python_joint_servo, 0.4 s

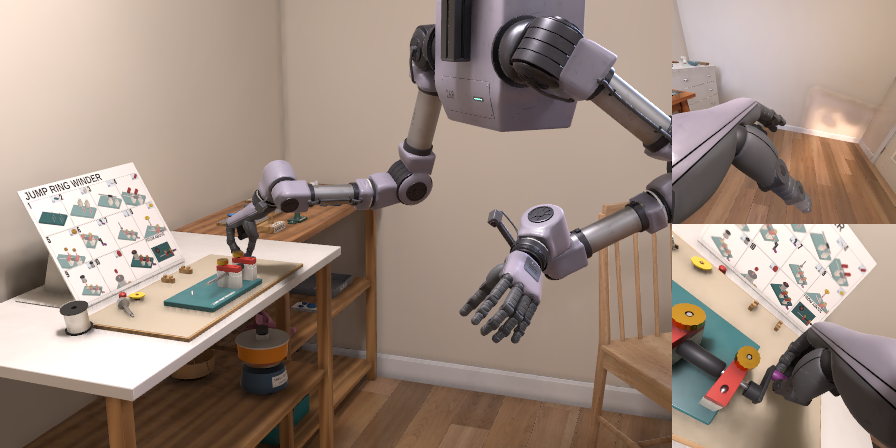R joints -3 21 97 -9 -69 48, 446 -469 68, -3 -6 -100, 75 -66 2, 9, tips 15 34 124, 21 58 126, 5 58 125, -12 43 56, -28 40 51. L joints -58 14 126 -68 -41 147, 243 364 164, 72 -6 -69, -24 -95 -17, 96, tips 15 12 123, 26 -105 124, 5 -106 125, -16 -106 122, -40 -102 103. Torso joints 622. Base. Camera 823 1462 619, -30 -92 -24, -95 31 -2
right.servo_j([-0.052, 0.369, 1.684, -0.151, -1.197, 0.830])
right.gripper.move(0.009)
right.move_thumb(0.015, 0.034, 0.124)
right.move_index(0.021, 0.058, 0.126)
right.move_middle(0.005, 0.058, 0.125)
right.move_ring(-0.012, 0.043, 0.056)
right.move_little(-0.028, 0.040, 0.051)
left.servo_j([-1.017, 0.240, 2.193, -1.187, -0.710, 2.572])
left.gripper.move(0.096)
left.move_thumb(0.015, 0.012, 0.123)
left.move_index(0.026, -0.105, 0.124)
left.move_middle(0.005, -0.106, 0.125)
left.move_ring(-0.016, -0.106, 0.122)
left.move_little(-0.040, -0.102, 0.103)
torso.move(0.622)
base.move(0.000, 0.000, 0.000)

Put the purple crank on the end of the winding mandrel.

right.servo_j([-0.057, 0.352, 1.650, -0.170, -1.160, 0.836])
right.gripper.move(0.000)
right.move_thumb(0.017, 0.046, 0.121)
right.move_index(0.020, 0.051, 0.123)
right.move_middle(0.005, 0.052, 0.123)
right.move_ring(-0.012, 0.043, 0.055)
right.move_little(-0.028, 0.041, 0.050)
left.servo_j([-1.018, 0.242, 2.193, -1.187, -0.711, 2.573])
